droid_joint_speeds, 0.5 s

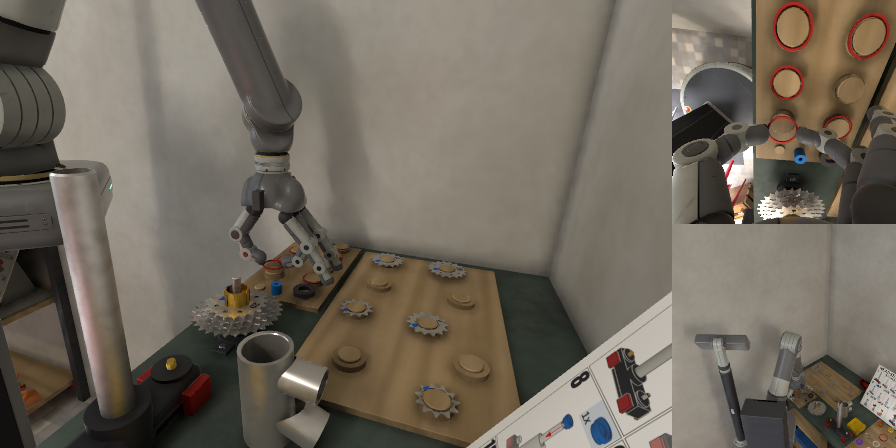R joints 34 23 24 135 -30 30 43, 435 -76 35, 0 -1 -100, 75 -66 0, 32, tips 0 -30 158, 30 112 167, 0 25 160, -30 112 167. Torso joints 721. Camera 259 -678 320, 43 85 -31, 90 -44 4

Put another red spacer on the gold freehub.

[0.52, -0.36, 0.09, 0.08, 0.33, 0.27, -0.63, 0.89, 0.000, 0.000, 0.000, 0.000, 0.000, 0.000, 0.000, 0.000, 0.000, 0.000, -0.002, 0.003, 0.000]
